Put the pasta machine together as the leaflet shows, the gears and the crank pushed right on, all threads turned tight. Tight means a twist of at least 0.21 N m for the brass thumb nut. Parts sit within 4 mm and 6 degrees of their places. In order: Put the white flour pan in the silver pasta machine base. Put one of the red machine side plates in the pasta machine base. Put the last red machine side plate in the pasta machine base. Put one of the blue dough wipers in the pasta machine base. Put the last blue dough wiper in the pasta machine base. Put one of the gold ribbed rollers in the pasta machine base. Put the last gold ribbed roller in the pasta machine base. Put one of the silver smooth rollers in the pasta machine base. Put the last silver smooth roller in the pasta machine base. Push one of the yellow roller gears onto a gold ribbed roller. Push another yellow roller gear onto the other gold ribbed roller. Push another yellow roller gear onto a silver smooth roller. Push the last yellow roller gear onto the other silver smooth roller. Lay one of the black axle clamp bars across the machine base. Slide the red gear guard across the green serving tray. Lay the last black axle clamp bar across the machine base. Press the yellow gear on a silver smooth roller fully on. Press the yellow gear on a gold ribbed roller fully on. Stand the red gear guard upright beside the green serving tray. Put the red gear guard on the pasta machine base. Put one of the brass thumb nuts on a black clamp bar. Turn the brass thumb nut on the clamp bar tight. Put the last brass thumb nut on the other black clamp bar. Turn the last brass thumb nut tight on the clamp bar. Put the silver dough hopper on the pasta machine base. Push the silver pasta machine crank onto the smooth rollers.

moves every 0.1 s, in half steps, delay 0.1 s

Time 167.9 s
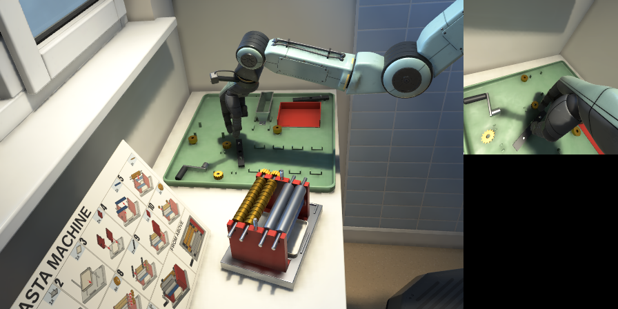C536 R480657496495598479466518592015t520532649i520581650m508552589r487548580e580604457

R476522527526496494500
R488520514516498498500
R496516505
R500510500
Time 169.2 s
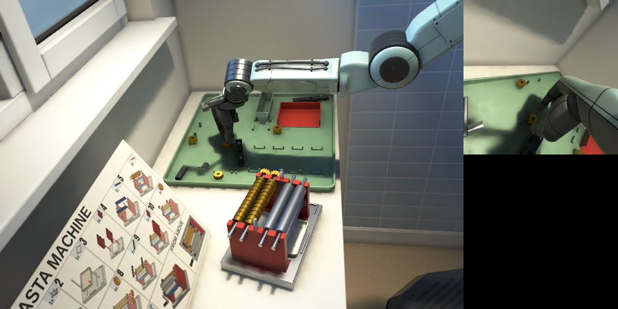C536 R475668504500600500463500593015t520532649i520581650m508552589r487548580e573598456

R500520500i500494500
Rt500504500i501493500
Rt500499500i500498500
Rt500506499i501492498m500500499r500500499
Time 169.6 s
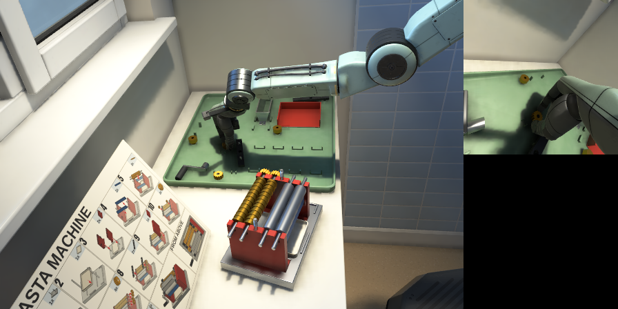C536 R475672504500600500463500593010t520535649i521576651m508552589r487548580e572596456

Rt501512496i502486495m500500496r500500496
Rt502517495i503483494
Rm500500496r500500496
R501500498t502517495m500500496r500500497
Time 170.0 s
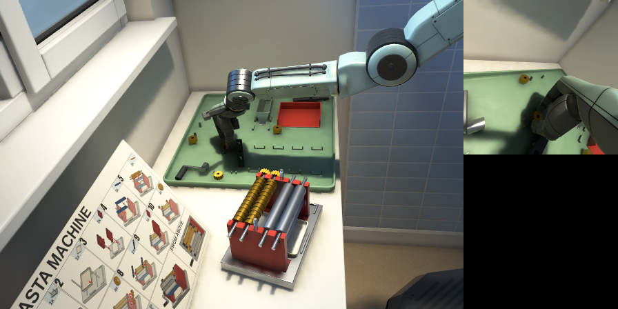C536 R475673504500600500463500593008t520536648i521574650m508552586r487548577e572597456

R501490498m500500496r500500497
R501472498m500500496r500501497
R500456500i502484495m500500496r500501497
R502458501
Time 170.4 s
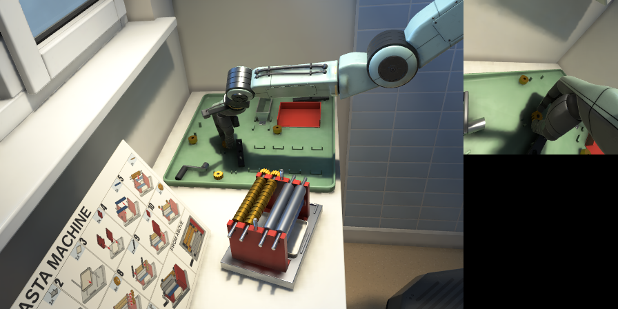C536 R475670504500600500463500593008t520536648i521574650m508552582r487548573e573598456

R502470501m500500497r500501497
R500486500m500501497r500501497
hold
Rm500501498r500501498
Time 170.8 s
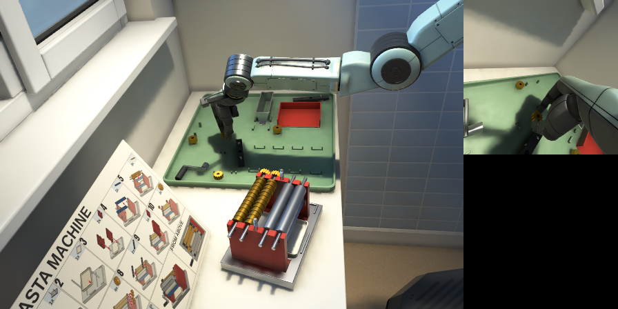C536 R475663504500600500463500593008t520536648i521574650m508553578r487550569e574599456

hold
hold
R505498493496500500500
R513496484488502502500
